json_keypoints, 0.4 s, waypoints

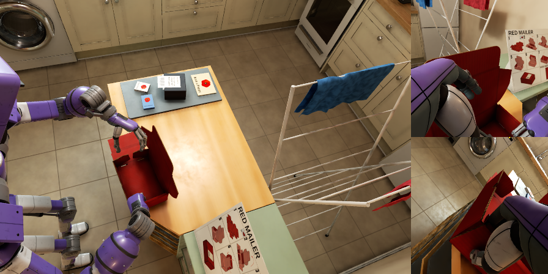R 463 -136 840, 23 9 -97, -20 98 5, 4, tips 16 39 122, 20 58 124, 4 58 124, -12 58 120. L 478 34 1039, -9 -64 -76, -97 23 -8, 70, tips 15 -5 125, 21 -90 125, 4 -90 125, -12 -92 122. Base. Camera 486 -489 1986, 26 45 -86, 94 -33 11
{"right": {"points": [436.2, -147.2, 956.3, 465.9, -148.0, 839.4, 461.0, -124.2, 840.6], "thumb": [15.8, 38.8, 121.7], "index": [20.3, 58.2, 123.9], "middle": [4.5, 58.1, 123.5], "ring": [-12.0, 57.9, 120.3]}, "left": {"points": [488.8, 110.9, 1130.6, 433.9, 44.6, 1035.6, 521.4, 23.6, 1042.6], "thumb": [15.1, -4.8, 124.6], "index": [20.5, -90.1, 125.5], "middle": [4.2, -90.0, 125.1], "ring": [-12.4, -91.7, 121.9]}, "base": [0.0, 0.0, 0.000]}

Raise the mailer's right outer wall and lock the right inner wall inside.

{"right": {"points": [436.2, -146.6, 956.2, 465.6, -145.2, 839.4, 461.6, -125.7, 840.4], "thumb": [16.8, 60.8, 113.0], "index": [19.8, 43.0, 118.2], "middle": [4.2, 50.9, 120.8], "ring": [-12.0, 55.7, 119.5]}, "left": {"points": [491.2, 91.8, 1042.6, 434.1, 51.2, 934.6, 514.9, 7.4, 948.3], "thumb": [15.3, -2.5, 124.5], "index": [20.5, -91.1, 125.4], "ring": [-12.5, -91.8, 121.9]}, "base": [-0.6, -0.1, 0.000]}
